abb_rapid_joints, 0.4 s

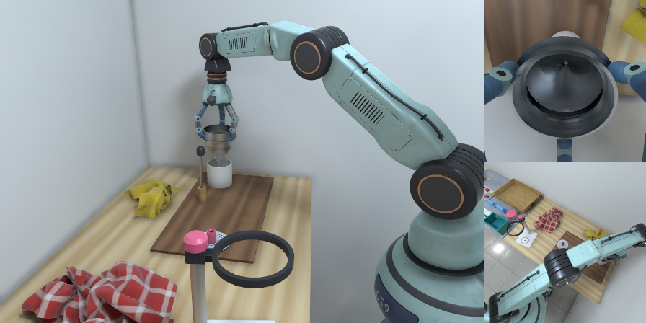R joints 59 43 50 8 83 -8, 329 -541 189, 0 0 -100, 62 -78 0, 93, tips 0 -56 147, 47 26 147, -47 26 146. Torso joints 235. Base. Camera 519 531 535, -22 -90 -38, -97 24 0
MoveAbsJ [59.2,43.0,49.6,8.2,82.8,-8.4], vmax, fine, tool0;
g_MoveTo 93.0;
Set_thumb [0.0,-56.3,146.8];
Set_index [46.9,25.8,146.6];
Set_middle [-47.0,26.0,146.4];
Set_torso [234.9];
Set_base [0.0,0.0,0.0];

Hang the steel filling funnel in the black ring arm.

MoveAbsJ [56.2,32.0,57.9,7.9,85.3,-8.9], vmax, fine, tool0;
g_MoveTo 77.8;
Set_thumb [0.0,-41.7,146.3];
Set_index [24.4,14.3,143.5];
Set_middle [-24.5,14.5,143.5];
Set_base [-0.1,0.1,0.0];
